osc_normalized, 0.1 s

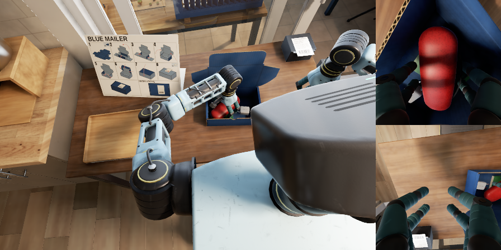R 409 -248 210, 0 0 -100, 2 100 0, 32, tips 19 -24 131, 19 24 131, -19 24 131, -19 -25 131. L 467 34 43, 0 0 -100, 78 62 0, 74, tips 19 45 131, 19 -45 131, -19 -45 131, -19 45 131. Base. Camera 29 130 859, 40 9 -91, -1 -99 -10

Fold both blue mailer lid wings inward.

[0.015, 0.008, -0.002, 0.021, -0.016, 0.042, 0.43, 0.000, 0.000, 0.000, 0.000, 0.000, 0.000, 0.000, 0.000, 0.000, 0.000, 0.000, 0.000, 0.000, 0.000, 0.073, 0.000, 0.000, 0.000, -0.30, 0.000, 0.000, 0.000, 0.000, 0.000, 0.000, 0.000, 0.000, 0.000, 0.000, 0.000, 0.000, 0.000, 0.000, 0.000]
